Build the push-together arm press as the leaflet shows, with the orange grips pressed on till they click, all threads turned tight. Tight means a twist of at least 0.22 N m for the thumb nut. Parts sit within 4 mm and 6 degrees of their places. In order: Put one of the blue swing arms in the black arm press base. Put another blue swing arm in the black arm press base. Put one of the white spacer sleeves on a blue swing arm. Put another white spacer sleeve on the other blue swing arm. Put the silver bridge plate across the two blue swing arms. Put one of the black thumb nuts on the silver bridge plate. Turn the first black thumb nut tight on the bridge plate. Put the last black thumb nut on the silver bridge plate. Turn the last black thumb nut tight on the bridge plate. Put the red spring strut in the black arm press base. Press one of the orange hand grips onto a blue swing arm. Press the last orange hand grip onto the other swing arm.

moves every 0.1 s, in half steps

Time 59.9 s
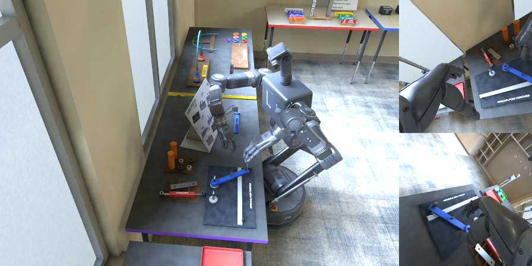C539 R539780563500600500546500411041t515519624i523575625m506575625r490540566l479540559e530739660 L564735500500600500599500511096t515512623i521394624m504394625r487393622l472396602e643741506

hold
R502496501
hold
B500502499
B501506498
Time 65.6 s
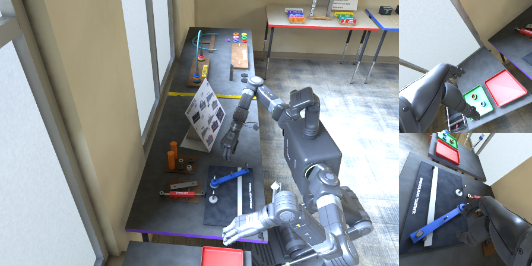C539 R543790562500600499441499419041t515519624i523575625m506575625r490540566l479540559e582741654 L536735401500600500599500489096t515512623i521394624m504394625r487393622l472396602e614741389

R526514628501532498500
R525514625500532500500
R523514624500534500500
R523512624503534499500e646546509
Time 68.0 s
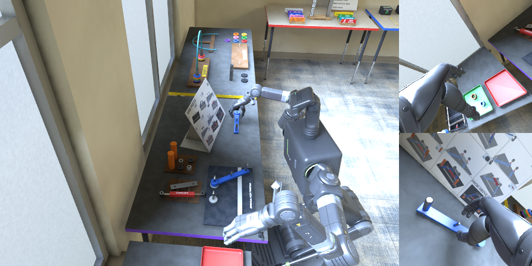C539 R565812678500600500401500513041t515519624i523575625m506575625r490540566l479540559e661766649 L537735402499600500599501489096t515512623i521394624m504394625r487393622l472396602e614741389

hold
hold
R495500497
hold
hold
R498500499
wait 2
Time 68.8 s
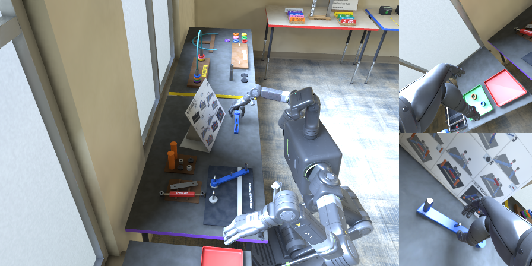C539 R564812677500600500401500513041t515519624i523575625m506575625r490540566l479540559e661766649 L537735402499600500599501489096t515512623i521394624m504394625r487393622l472396602e614741389

R500514500
R500532500
R502546501
R499552502e498516496
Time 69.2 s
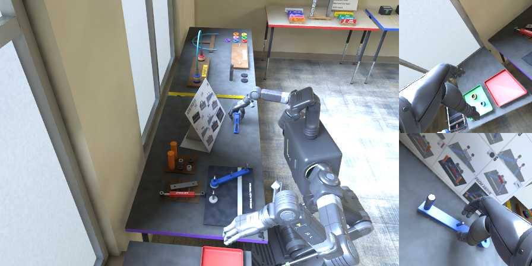C539 R564818677500600500401500513041t515519624i523575625m506575625r490540566l479540559e661767649 L537735402499600500599501489096t515512623i521394624m504394625r487393622l472396602e614741389

R499544502e497514498
R500534500e497514498
R500518500
R498506499
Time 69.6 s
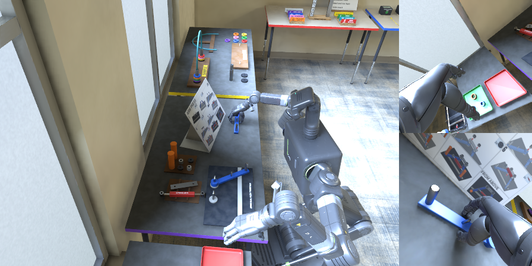C539 R564824678499600500401499513042t515518624i523575625m506575625r490540566l479540559e660769649 L537735402500600500599500489096t515512623i521394624m504394625r487393622l472396602e614741389

Rt500500501
hold
hold
Rt500505500i500495500m500496500
hold
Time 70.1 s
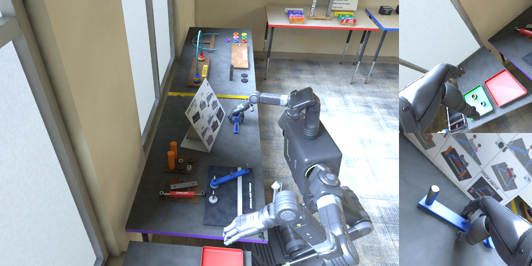C539 R564824678500600500401500513041t515518625i523574625m506574625r490540566l479540559e660769649 L537735402499600500599501489096t515512623i521394624m504394625r487393622l472396602e614741389

Rt500506500i500495500m500496501
R500504500500500500500i500495500m500496501
Rt501506500i500495500m500495500
Rt501507500i500495500m500494500
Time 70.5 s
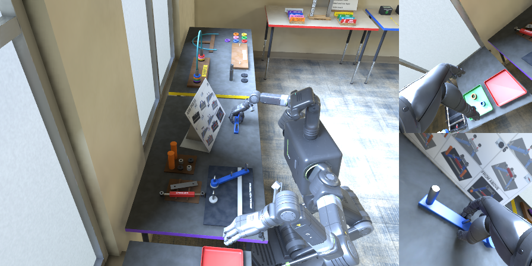C539 R565824678500600500401500513032t514521625i523567626m506569626r490540566l479540559e660769649 L537735402499600500599501489096t515512623i521394624m504394625r487393622l472396602e614741389

Rt501507500i500495500m500494500
Rt500507500i500499500m500495500
Rt500508499m500494499
Rt501510498i500496499m500497499
Rt502521494i499490497m499492496r500500498l500500498
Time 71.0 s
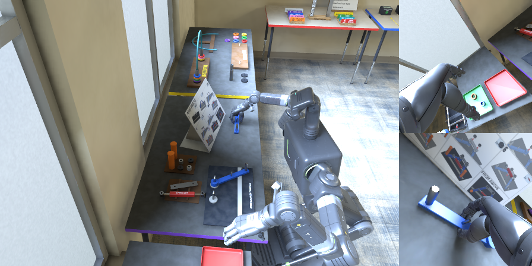C539 R565824677500600500401500513024t515524625i524564626m507564626r490540566l479540559e660769649 L537735402499600500599501489096t515512623i521394624m504394625r487393622l472396602e614741389

Rt503531489i498485495m499487493r500500497
R497494501t503533488i498485495m499486493r500500497l501500497
R497476501i498484495m499485494r500500497
R492454490500498500500r500500497l501501498
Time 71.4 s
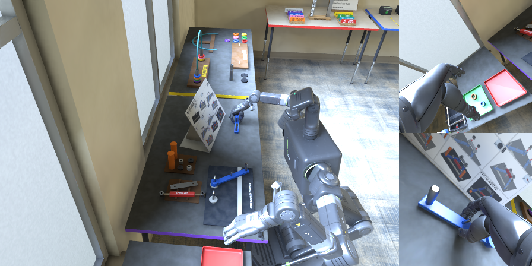C539 R564822678500600500401500513022t515526625i524563626m506563626r490540562l479540556e660768649 L537735402500600500599500489096t515512623i521394624m504394625r487393622l472396602e614741389

R483434471500496500500m499485493r500500497l500500498
R471432443500490500500i497484494r500500497l500500498e492486509
R458444414500484500500e487490511
R452462394500482500500t504532488r500501497l500501498e479492515
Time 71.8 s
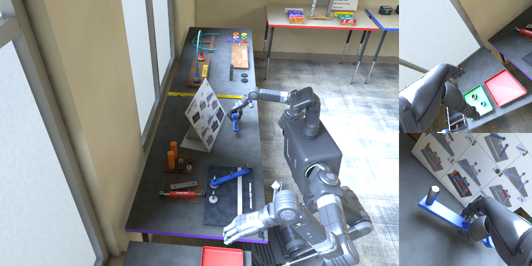C539 R559811666500600500400500505022t514526625i524563626m505563625r490540559l479540553e659766650 L537734402499600500599501489096t515512623i521394624m504394625r487393622l472396602e614741389

R450476386500480500500e470490519
R450480381500480500500e464490525
R455482382500480500500m500485493r499501499l500501499e457486525
R457482381500480500500e446484528
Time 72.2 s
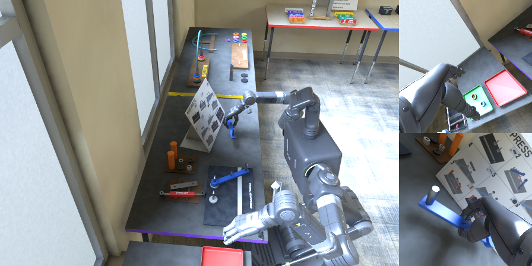C539 R550808643500600500400500492022t514526625i524563626m506563626r490541557l478541552e652763654 L537734402499600500599501489096t515512623i521394624m504394625r487393622l472396602e614741389

R459484382500480500500e441488525
R461484378499478502500r500502499
R464482378497478501500
R468482378498478499500
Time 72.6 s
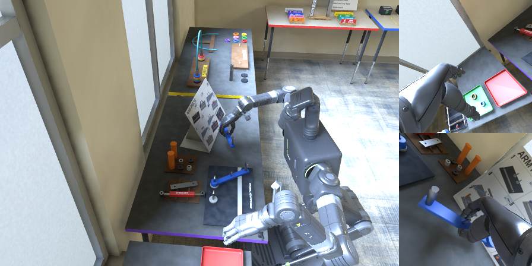C539 R543805620500600500402500478022t514526625i524563626m506563626r490543556l478542551e639760660 L537735402499600500599500489096t515512623i521394624m504394625r487393622l472396602e614741389

R471482377500480500500
R473482379500480500500
R476482378499480502500
R477482376499478502500
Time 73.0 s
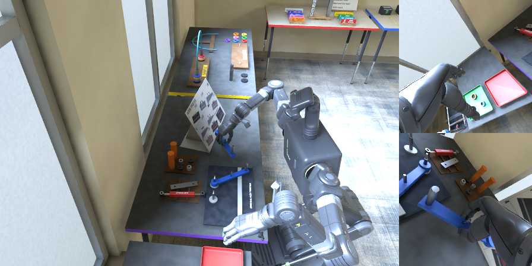C539 R538802596500600500406500465022t514526625i524563626m506563626r490543556l478542551e617752663 L537735402500600500599500489096t515512623i521394624m504394625r487393622l472396602e614741389

R481482376500480500500
R484482376500480500500e359448471
R488480373500480500500e358444456
R489480374499478502500e366444443
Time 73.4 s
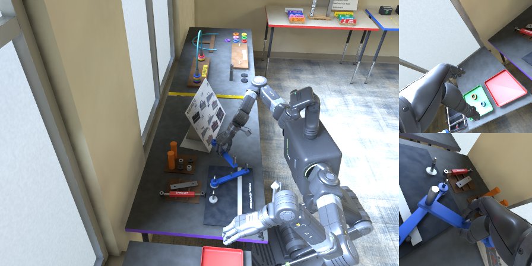C539 R535799571500600500412500452022t514526625i524563626m506563626r490543556l478542551e590743657 L537735402500600500599500489096t515512623i521394624m504394625r487393622l472396602e614741389

R493482377499478502500e373454428
R495480376497478501500e382458417
R500482376498480499500e389464410
R503482375500480500500e397468400
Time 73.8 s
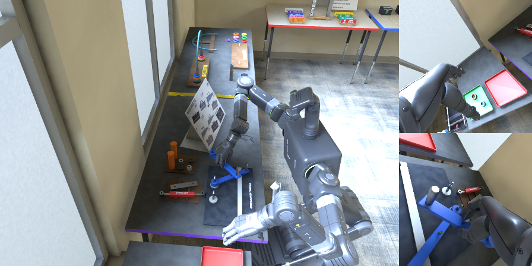C539 R534796547500600500420500440022t514526625i524563626m506563626r490543556l478542551e566734642 L536735401500600500599500489096t515512623i521394624m504394625r487393622l472396602e614741389

R504482377499480502500e410470394
R507480376499480502500e421472391
R511482378497480501500e433476387
R511482378500480500500
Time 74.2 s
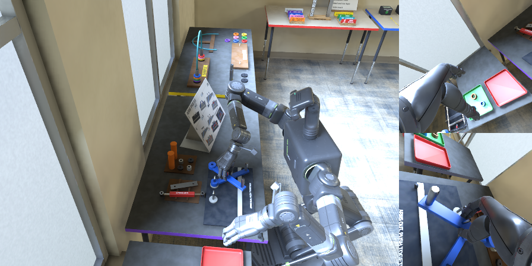C539 R535794523500600500428500430022t514526625i524563626m506563626r490543556l478542551e550729621 L536735401500600500599500489096t515512623i521394624m504394625r487393622l472396602e614741389

R513484377499480502500
R516494384499480502500
R518510396497482501500e469508397
R514526422498486499500
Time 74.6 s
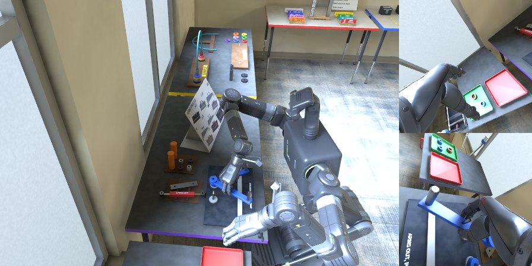C539 R538794500500600500438500422022t514526625i524563626m506563626r490543556l478542551e541728599 L536735401500600500599500489096t515512623i521394624m504394625r487393622l472396602e614741389

R508540456t505532488
R503536483
R501518498499500502500
hold
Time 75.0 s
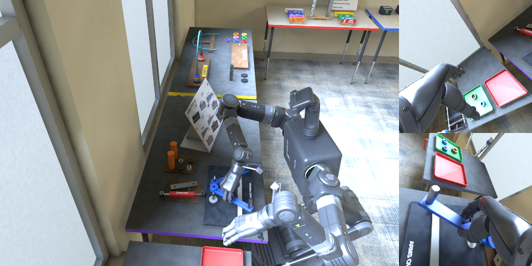C539 R538800496500600500440500420022t515526625i524563626m506563625r490543556l478542551e539733592 L536735401500600500599500489096t515512623i521394624m504394625r487393622l472396602e614741389

hold
hold
hold
hold
R502496504
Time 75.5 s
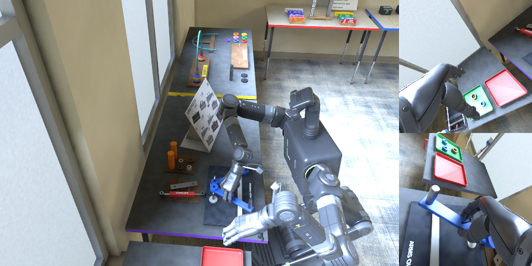C539 R538800496500600500440500420022t515526625i524563626m506563625r490543556l478542551e539733592 L536735401500600500599500489096t515512623i521394624m504394625r487393622l472396602e614741389

R504496505
R504496505
hold
hold
R498502503498500499500
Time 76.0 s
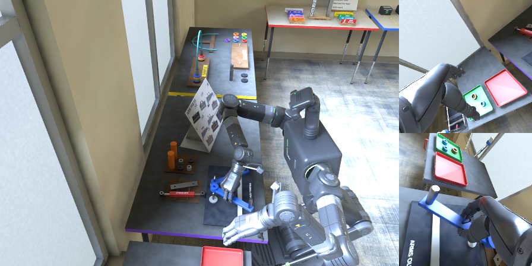C539 R539800497500600500440500420022t515526625i524563626m506563625r490543556l478542551e539733593 L536735401500600500599500489096t515512623i521394624m504394625r487393622l472396602e614741389

R494508506496500495500
R494520506
R498526503
R502528501
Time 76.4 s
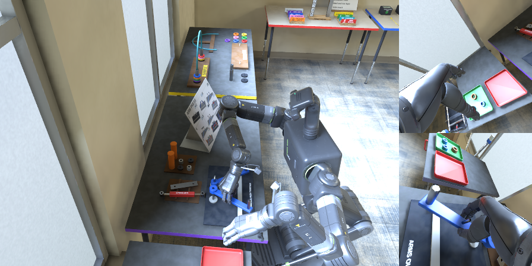C539 R538804497502600498440500420022t515526625i524563626m506563625r490543556l478542551e539736594 L536735401500600500599500489096t515512623i521394624m504394625r487393622l472396602e614741389

R503522499
R503512502
hold
R501496503
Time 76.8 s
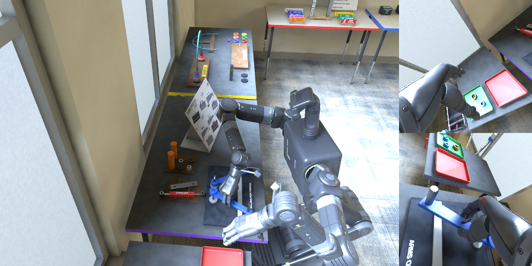C539 R538808497502600498440500420022t515526625i524563626m506563625r490543556l478542551e538739594 L536735401500600500599500489096t515512623i521394624m504394625r487393622l472396602e614741389

hold
hold
R501500503i497483493
R502506504498500499500
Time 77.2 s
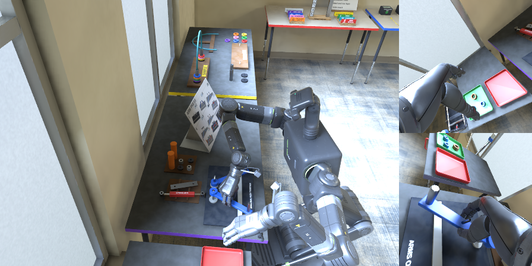C539 R538808497502600498440500420022t515526625i524563625m506563625r490543556l478542551e538739594 L536735401500600500599500489096t515512623i521394624m504394625r487393622l472396602e614741389

R502508504e499504502
R502508504497500498500e500504500
R501508503
R500508504499500497500
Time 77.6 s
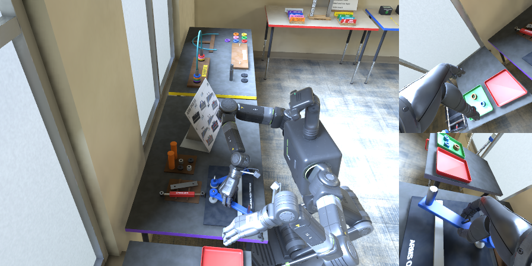C539 R538811497503600496440499420022t515526625i523563625m506563625r490543556l478542551e538740594 L536735401500600500599500489096t515512623i521394624m504394625r487393622l472396602e614741389

R501508503499500497500
R502506501
R501508503498500499500
R500508504498500499500
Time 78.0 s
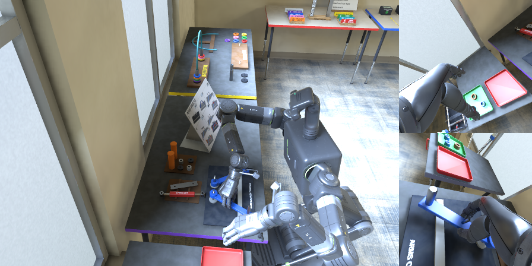C539 R538813497505600496440500420022t515526625i523563625m506563625r490543556l478542551e538742594 L536735401500600500599500489096t515512623i521394624m504394625r487393622l472396602e614741389

R500508504497500498500
R501506503
R501504503
hold
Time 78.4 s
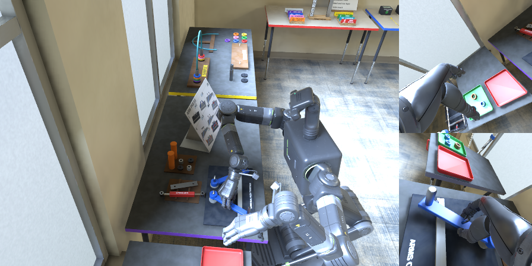C539 R538815497505600495440499420022t515526625i523563625m506563625r490543556l478542551e538744595 L536735401500600500599500489096t515512623i521394624m504394625r487393622l472396602e614741389

hold
Rt503532489m499486494
hold
R501498503
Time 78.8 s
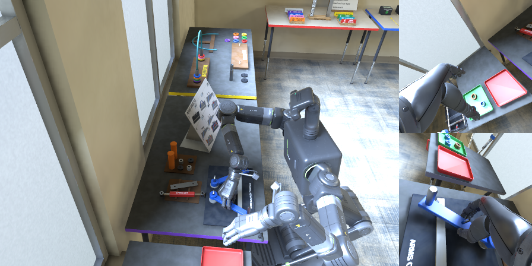C539 R538815497505600495440499420022t515526625i523563625m506563625r490543556l478542551e538744595 L537735401500600500599500489096t515512623i521394624m504394625r487393622l472396602e614741389

R500504504502502501500
R501508503
R502510501502500504500
R502510501502500504500
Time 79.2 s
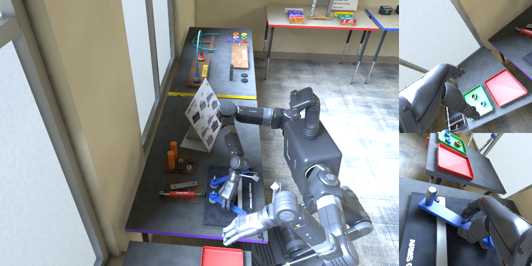C539 R538817497504600496440499420022t515526625i523563625m506563625r490543556l478542551e538745594 L536735401500600500599500489096t515512623i521394624m504394625r487393622l472396602e614741389

R502510501502500504500
R501508503502502504500
R498504499502504504500
R498502499502508504500
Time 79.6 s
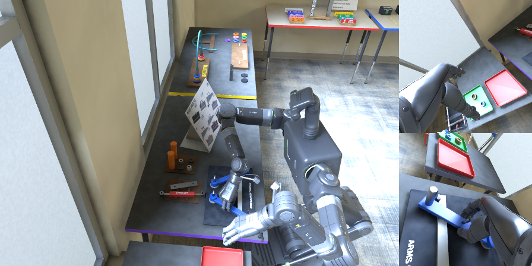C539 R538819497501600498439499421022t515526625i523563625m506563625r490543556l478542551e538747592 L536735401500600500599500489096t515512623i521394624m504394625r487393622l472396602e614741389

R498500496502508504500
R497498498501506503500
hold
R497496501500502500500
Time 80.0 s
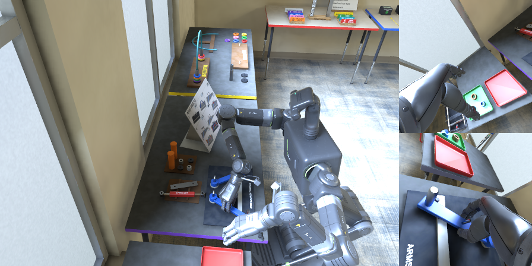C539 R538819496500600499436499423022t514525625i523562625m506563625r490543556l478542551e537747591 L537735401500600500599500489096t515512623i521394624m504394625r487393622l472396602e614741389

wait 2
R499498502t503525492i498488496m500490496
Rt501509498i499496499m500496499
Rt500499500i500501500m500501500
Rt500499500i500501500
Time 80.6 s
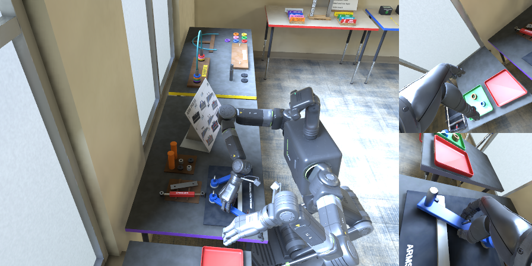C539 R537819496500600499436500423025t514523625i523563625m506563626r490543556l478542551e537747590 L536735401500600500599500489096t515512623i521394624m504394625r487393622l472396602e614741389

Rt500499500i500502500m500502500
R502496501t500499500i500503500m500503500
R502482501t500497499i500506500m500506500r500499501l500499501
R502462501t500494499i500510500m500510500r500499502l500498504e501468498
R500444504t501496499r500498506l500499503
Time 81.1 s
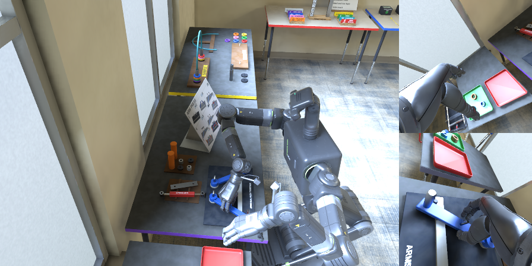C539 R537816496500600499436499423036t514519625i523570625m506570626r490542557l478541553e537745590 L536735401500600500599500489096t515512623i521394624m504394625r487393622l472396602e614741389

R497432510t501499500r500499504l501498503
R485428528l501499504
R470430550500498500500r500498503l501499504
R451444573t500501500r500498503l500501503e525460583
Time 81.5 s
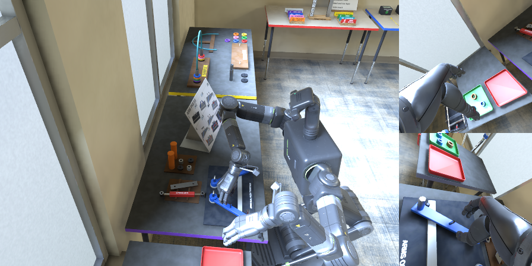C539 R534804501500600499436499423042t515518624i523574625m506575626r490540562l479539558e539736597 L537735401500600500599500489096t515512623i521394624m504394625r487393622l472396602e614741389

R442460589500496500500r500499503l500500502e531470591
R436478599500496500500e536484592
R432488601500496500500r500501501
R432496601500496500500r500501501
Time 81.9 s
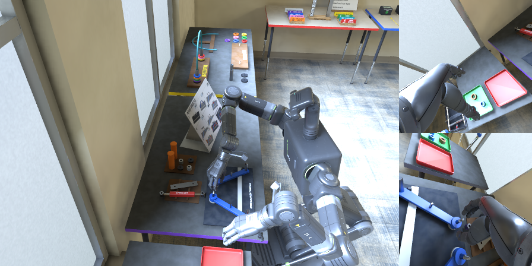C539 R522798518500600499438499422041t515518624i523574625m506575626r490539565l478539559e546732615 L536735401500600500599500489096t515512623i521394624m504394625r487393622l472396602e614741389

R433502600r500501501
R435504601502496501500
R432504601e536512557
R432502601502496501500e532514547
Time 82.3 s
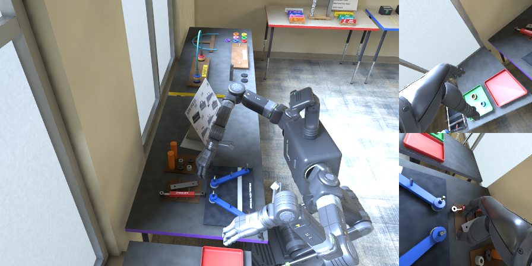C539 R508799537500600499440500420041t515518624i523574625m506575626r490540566l478539559e553735628 L536735401500600500599500489096t515512623i521394624m504394625r487393622l472396602e614741389

R432502601500496500500e529516541
R435504601500496500500
R433506600500496500500
R439518594502496501500
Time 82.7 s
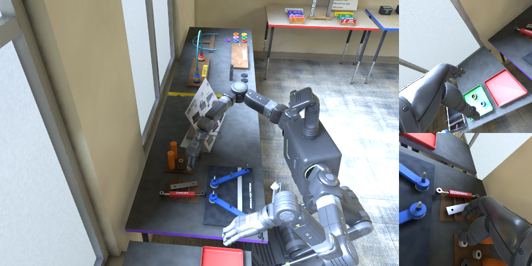C539 R495800556501600499441500419041t515518624i523574625m506575626r490540566l478539559e558740635 L536735401500600500599500489096t515512623i521394624m504394625r487393622l472396602e614741389

R446530582
R463542557
R480542533
R493526512e496506495
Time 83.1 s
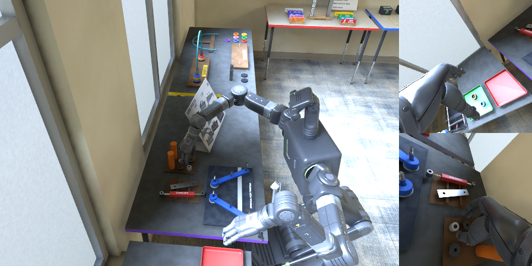C539 R487807568500600500442500418041t515518624i523574625m506575626r490540566l478539560e559746637 L536735402500600500599500489096t515512623i521394624m504394625r487393622l472396602e614741389

R500510504
hold
hold
hold
